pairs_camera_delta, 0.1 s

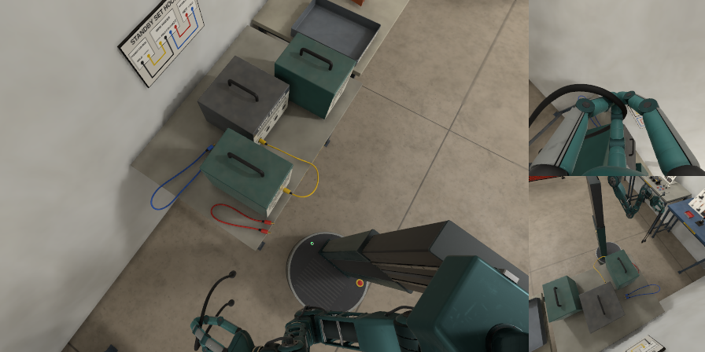R -163 368 647, -87 -39 29, 33 -91 -26, 0, tips 0 -6 154, 6 3 154, -5 3 155. Base. Camera 2102, -3 -29 -96

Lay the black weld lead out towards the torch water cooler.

position x=+0 y=+0 z=-1 rotation rx=+0.1 ry=+0.0 rz=+0.0 grip=+52 thumb thumb_x=+0 thumb_y=+33 thumb_z=-24 index index_x=-37 index_y=-21 index_z=-36 middle middle_x=+39 middle_y=-22 middle_z=-39 | base forward=-11 left=+0 turn_left=+0.7
